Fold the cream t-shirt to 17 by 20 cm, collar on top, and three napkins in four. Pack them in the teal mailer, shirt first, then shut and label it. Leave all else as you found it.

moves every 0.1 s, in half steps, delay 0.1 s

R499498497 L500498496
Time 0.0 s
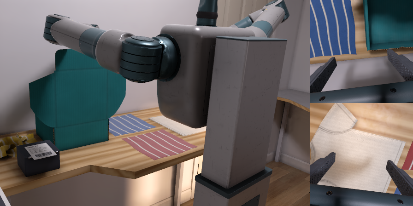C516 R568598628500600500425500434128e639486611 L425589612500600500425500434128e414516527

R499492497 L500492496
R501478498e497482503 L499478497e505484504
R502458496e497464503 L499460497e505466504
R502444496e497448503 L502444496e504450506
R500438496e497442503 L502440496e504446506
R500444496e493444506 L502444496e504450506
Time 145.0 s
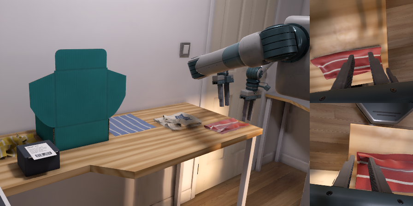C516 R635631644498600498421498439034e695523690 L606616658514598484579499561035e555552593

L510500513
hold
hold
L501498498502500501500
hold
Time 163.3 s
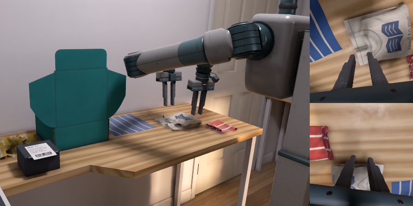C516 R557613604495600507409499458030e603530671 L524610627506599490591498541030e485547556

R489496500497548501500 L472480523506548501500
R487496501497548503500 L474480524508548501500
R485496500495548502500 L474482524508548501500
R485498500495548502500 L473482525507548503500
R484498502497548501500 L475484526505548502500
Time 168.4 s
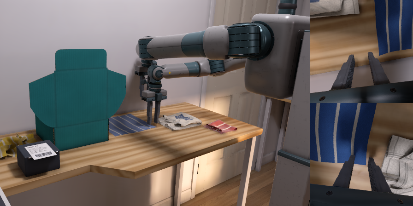C516 R504634617499600499579501561034e586557643 L491610665498600503419500441034e497532579

R503520499
hold
hold
L503498499
hold
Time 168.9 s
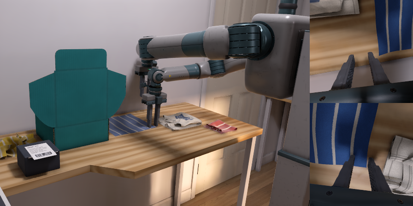C516 R504637617498600499578502562034e586559642 L491610665498600503419500441034e497532579

hold
R503506499500500500497
R503506499500500500494
R503506499
R503504499501500498495
R501504498
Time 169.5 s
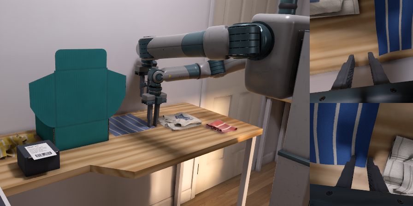C516 R503637617498600499578502562023e586559642 L491610665498600503419500441034e497532579

R502506496501500498497
hold
R502506496500500500497
hold
R502506496500500500496
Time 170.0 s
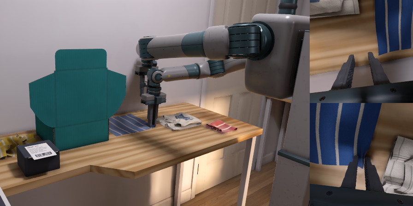C516 R503637616499600499578502562016e585558641 L491610665498600503419500441034e497532579

hold
R502506496501500498497
hold
R502506496501500498495
R500506496
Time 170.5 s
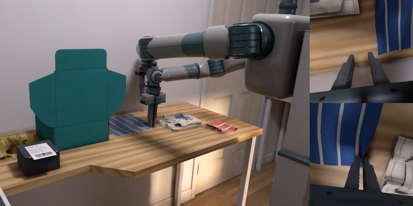C516 R502637616499600499578501562002e584558641 L491610665498600503419500441034e497532579

R500506496
R500506496
hold
hold
hold
R507500494502502501500 L499504493
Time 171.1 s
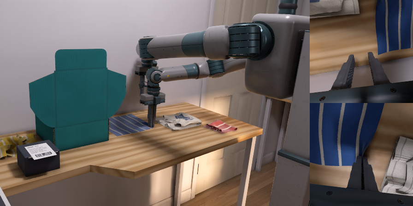C516 R502637616499600499578501562002e584558640 L491610665498600503419500441034e497532579

R512496488505504502500 L495512487498502499500
R516492483507504503500 L489522480497504501500
R520490480507506503500 L488528477497506501500
R520490480506506505500 L489532475
R520492480506506505500 L489534475498504499500
